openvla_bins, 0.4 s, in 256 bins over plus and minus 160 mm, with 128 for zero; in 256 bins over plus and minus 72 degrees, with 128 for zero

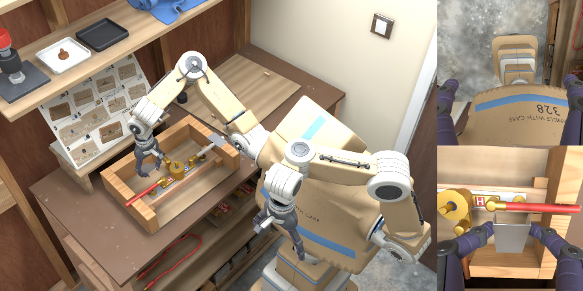R -238 85 1660, 4 68 74, -73 53 -44, 36, tips 0 -25 145, 0 27 146. L 153 238 1199, 5 68 74, -71 -49 50, 126, tips 0 75 146, 0 -74 147. Base. Camera 1446, -4 -67 -74

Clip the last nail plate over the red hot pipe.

128 128 128 128 128 128 43 128 128 128 128 128 128 128 128 128 128 128 128 255 128 128 128 128 128 128 179 142 128
